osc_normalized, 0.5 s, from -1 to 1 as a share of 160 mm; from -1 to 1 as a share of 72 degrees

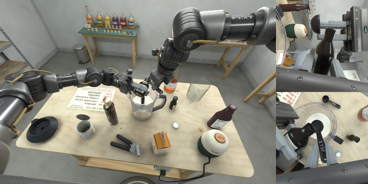R 528 -44 287, 17 18 -97, 71 -70 0, 17. L 493 6 285, -40 -92 0, -25 11 96, 34. Base. Head 5 49. Camera 128 7 693, 66 6 -75, 9 -100 0

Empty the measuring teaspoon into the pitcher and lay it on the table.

[0.000, 0.000, 0.000, 0.000, 0.000, 0.000, 0.75, 0.000, 0.000, 0.000, 0.000, 0.000, 0.000, 0.53, 0.000, 0.000, 0.000, 0.000, 0.000]
